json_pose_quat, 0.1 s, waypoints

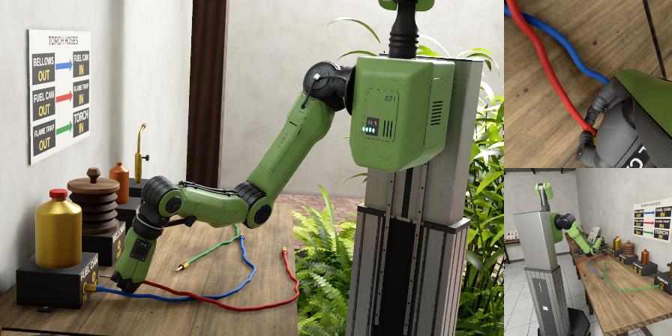R 525 -367 25, -17 -70 -69, 66 44 -60, 1, tips 17 32 108, 20 52 109, 7 45 63, -10 43 56. Base. Camera 1368 601 558, -78 -59 -21, -61 79 6
{"arm": {"position": [0.525, -0.367, 0.025], "rotation": [0.067, 0.362, 0.846, -0.385], "gripper": 0.001, "thumb": [0.017, 0.032, 0.108], "index": [0.020, 0.052, 0.109], "middle": [0.007, 0.045, 0.063], "ring": [-0.010, 0.043, 0.056]}, "base": [0.000, 0.000, 0.000]}

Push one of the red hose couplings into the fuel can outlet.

{"arm": {"position": [0.529, -0.369, 0.026], "rotation": [0.049, 0.343, 0.852, -0.392], "gripper": 0.000, "thumb": [0.018, 0.038, 0.103], "index": [0.021, 0.041, 0.102], "ring": [-0.010, 0.043, 0.055]}, "base": [0.001, 0.000, 0.000]}
